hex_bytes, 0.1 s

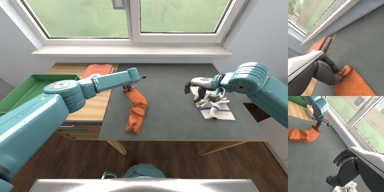R 239 378 300, 0 100 0, -38 0 93, 46, tips 15 16 125, 21 77 125, 4 78 125. L -120 514 472, -1 100 1, 68 1 -73, 3, tips 15 -31 126, 22 -48 125, 4 -50 126. Base. Head 0 52. Camera 1291, 0 78 62, 100 0 0

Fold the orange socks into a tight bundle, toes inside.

80080080080080080084E8008008008008008008008008008008067EF800800800FFF82775D76B7EA8697A680B8457CF800800800800800
